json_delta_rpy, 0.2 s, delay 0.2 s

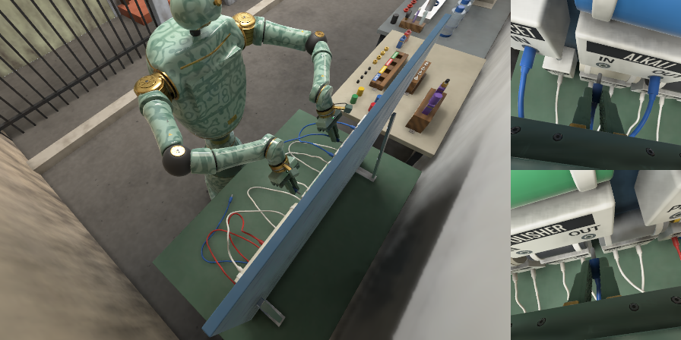R 590 -133 1043, 52 1 -85, 0 -100 -2, 13. L 587 169 1045, 50 1 -87, 0 -100 -1, 13. Base. Camera 767 -500 1859, -36 36 -86, 77 64 -6

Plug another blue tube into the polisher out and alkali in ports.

{"right": {"position": {"x": 9.7, "y": -0.1, "z": 0.3}, "grip": 0.00}, "left": {"position": {"x": 8.7, "y": 0.4, "z": -0.8}, "grip": 0.00}}
